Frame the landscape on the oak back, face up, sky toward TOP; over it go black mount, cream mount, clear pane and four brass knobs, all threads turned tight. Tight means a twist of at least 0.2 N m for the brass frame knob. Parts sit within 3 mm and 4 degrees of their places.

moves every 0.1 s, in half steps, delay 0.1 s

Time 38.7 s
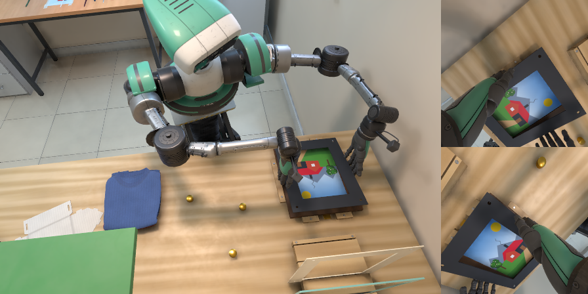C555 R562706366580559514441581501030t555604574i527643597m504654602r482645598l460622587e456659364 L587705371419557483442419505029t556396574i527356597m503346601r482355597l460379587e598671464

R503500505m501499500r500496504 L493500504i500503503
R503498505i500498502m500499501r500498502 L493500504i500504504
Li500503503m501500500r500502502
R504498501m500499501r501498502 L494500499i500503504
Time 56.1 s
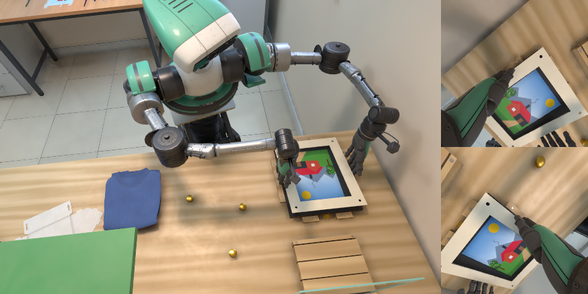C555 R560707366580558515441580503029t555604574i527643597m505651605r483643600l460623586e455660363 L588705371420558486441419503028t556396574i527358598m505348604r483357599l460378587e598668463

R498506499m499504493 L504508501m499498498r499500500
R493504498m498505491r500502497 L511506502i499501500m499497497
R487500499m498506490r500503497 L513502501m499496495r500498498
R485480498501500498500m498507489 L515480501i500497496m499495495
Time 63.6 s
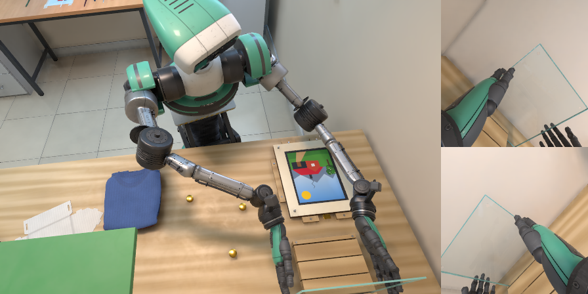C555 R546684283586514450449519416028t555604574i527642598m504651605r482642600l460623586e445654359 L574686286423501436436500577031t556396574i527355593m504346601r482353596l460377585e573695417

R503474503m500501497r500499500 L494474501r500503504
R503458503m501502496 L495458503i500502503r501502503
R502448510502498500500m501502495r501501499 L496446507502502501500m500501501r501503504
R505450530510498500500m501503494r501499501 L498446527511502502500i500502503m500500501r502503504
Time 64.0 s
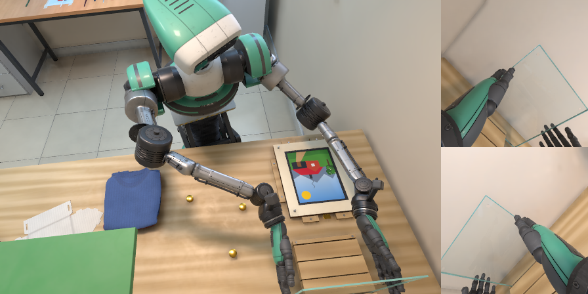C555 R547680283586514451449519416029t555604574i527643597m504652604r482643599l460623586e444651360 L574682286423501436436500577030t556396574i527355594m504347602r481355597l460377585e576692418

R508462551519498502500m501503494r501499501 L504456550519502502500i500500501m500499500
R511474571530498503500i500500499m500501499r501499501 L512470573529500501500i500500501
R514482583536498504500m500498504 L511480586536500504500i500501502r501502502e564426583
R513488585538500503500i500499501m500497504r500501499 L514488589538500505500i500501501m500499498r500499498e549434581
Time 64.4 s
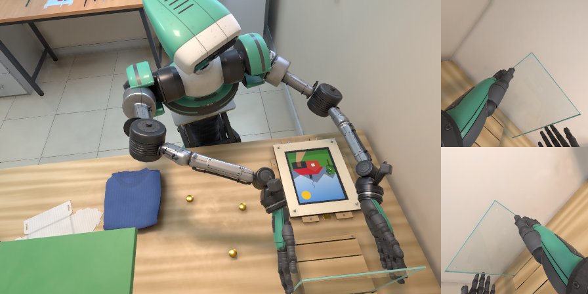C555 R548672292586520453449530419031t555604574i527644596m505656598r483643599l460623585e442644361 L574674295422508438437489577030t556396574i527356596m504346602r483357600l460377585e587681428

R510494584538500505500m500499502r499501499 L513494585538500505500r499498497e534450572
R510500582538498505500 L512498583538500505500e524464564
R511506580538498505500 L512500583538502505500m500499498e518470555
R511506580538500503500 L512500582538502503500m500499498
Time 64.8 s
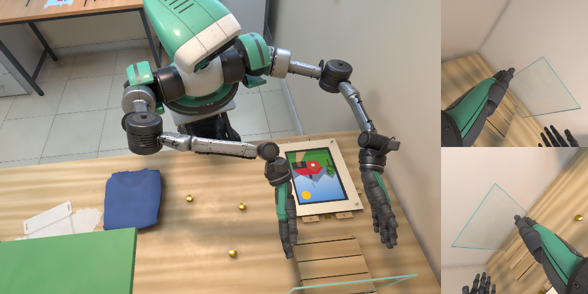C555 R551671309586534461448550430030t555604574i527644597m505654601r482644598l460623585e442640362 L577673314423523441437467570028t556396574i527357597m504348604r482356598l460377585e596670444

R511512580538500503500 L511504580538502503500m500498497
R511516578538498505500e514496505 L511508578538502505500
R512520575538498505500 L509512578538502505500m500497496
R512522575538500503500 L511518578538502505500
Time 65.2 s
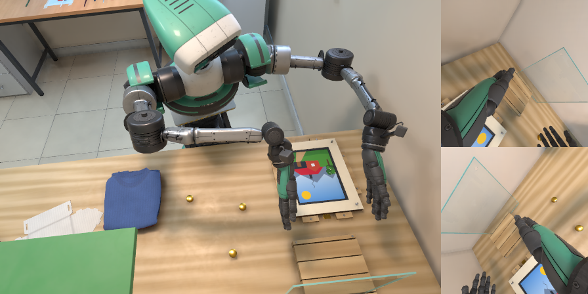C555 R553674326585545472447566446030t555604574i527643597m505654602r482645597l460623585e444639363 L580676331422536449438447558028t556396574i527357597m504349606r482356598l460377585e598665453

R512530575538500503500 L510522576538502505500
R512532573538500503500 L510524574538504505500
R511534571538498505500 L510528574538504503500
R512538573538498505500 L510532574538502503500
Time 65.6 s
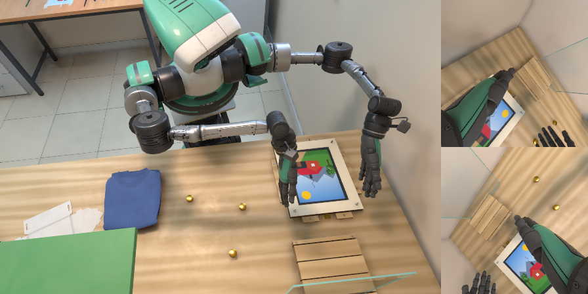C555 R556680342584552485446577466030t555604574i527643597m505654602r482645597l460623585e448642364 L582681347421547461440432541028t556396574i527357597m504349606r482356598l460377585e598664460

R512542573538500503500 L510534574538502505500
R512544573538500503500 L510538574538502505500
R511544569536498504500 L509538570536504506500
R507538556530498503500 L508532558530504503500
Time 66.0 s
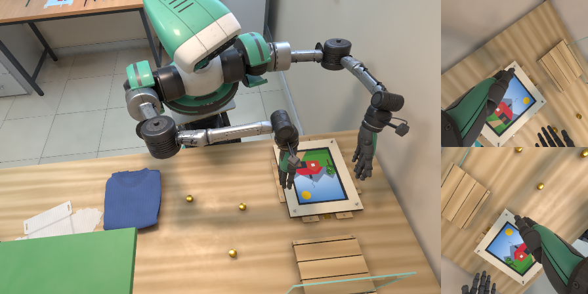C555 R559689358583556501444582489030t555604574i527643597m505654602r482645597l460623585e452648363 L585689363420554475441422521028t556396574i527357597m504349606r482356598l460377585e598663464

R506528542521500501500 L506522542521502503500
R503514522511500502500 L503512520513502501500
hold
hold
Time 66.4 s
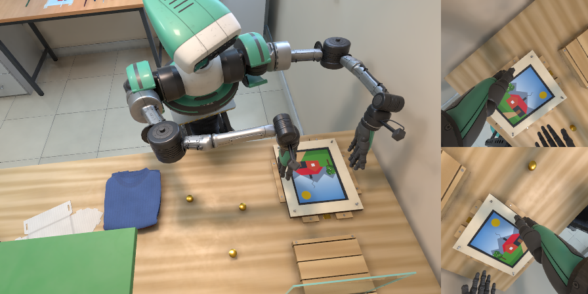C555 R561695367582556510443582501030t555604574i527643597m505654602r482645597l460623585e454653364 L587694372419556484442419509028t556396574i527357597m504349606r482356598l460377585e598664466

L498498500
hold
hold
R495496487493500498500 L499498486492500500500
R489494472485500498500 L497496470483500498500
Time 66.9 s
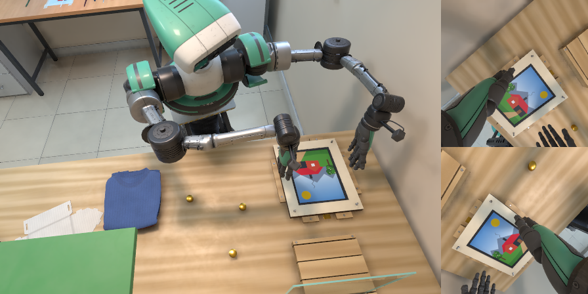C555 R561695367582557510443582502030t555604574i527643597m505654602r482645597l460623585e454653364 L587695372419556485442419508028t556396574i527357597m504349606r482356598l460377585e598664465

R482490453473500498500 L493496454472500496500
R479488441467500498500 L490494441464500496500
R478488435462500497500 L491494436460498497500
R478488433462500495500 L492494434460498495500
